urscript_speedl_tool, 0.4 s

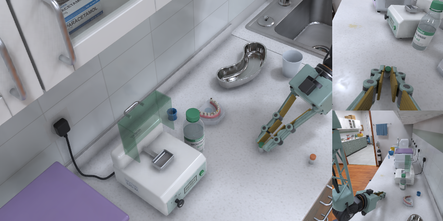R 220 975 772, -70 57 -42, -52 0 86, 16. Camera 1870, -6 73 68, 100 8 0

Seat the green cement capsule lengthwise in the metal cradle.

speedl(in_tool([0.104, 0.000, -0.098, -0.03, -0.20, -0.05]), a=5)
rq_move(240)
